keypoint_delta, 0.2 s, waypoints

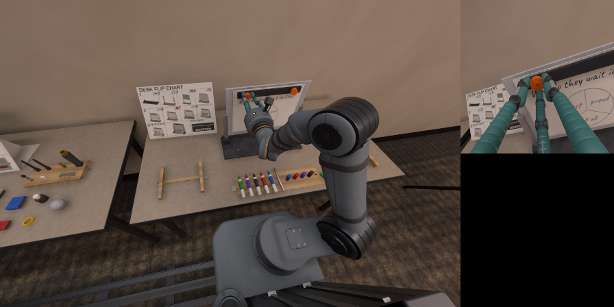R 77 401 619, -18 0 98, 90 -40 16, 30. Base. Camera 734, 0 79 61, 100 0 0

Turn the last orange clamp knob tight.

R500499499527487505473513495 B500500500
